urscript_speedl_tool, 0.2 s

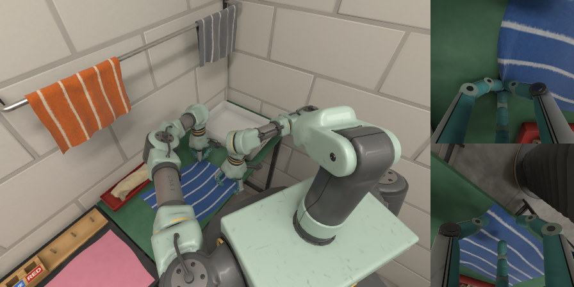R 39 770 523, -10 99 0, -49 -5 -87, 52, tips 0 -34 146, 30 17 147, -29 17 147. L -87 794 675, 0 99 -10, 2 -10 -99, 1, tips 0 10 144, 7 -3 143, -7 -4 142. Base. Camera 1625, -2 72 70, 100 3 0

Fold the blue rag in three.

speedl(in_tool([0.000, 0.000, 0.000, 0.00, 0.00, 0.00]), a=5) # right
rq_move(161) # right
set_thumb([0.000, 0.000, 0.000]) # right
set_index([0.000, 0.000, 0.000]) # right
set_middle([0.000, 0.000, 0.000]) # right
speedl(in_tool([0.000, 0.000, 0.000, 0.00, 0.00, 0.00]), a=5) # left
rq_move(207) # left
set_thumb([0.000, 0.000, 0.000]) # left
set_index([0.000, 0.000, 0.000]) # left
set_middle([0.007, 0.001, -0.004]) # left
set_base([0.000, 0.000, 0.00])
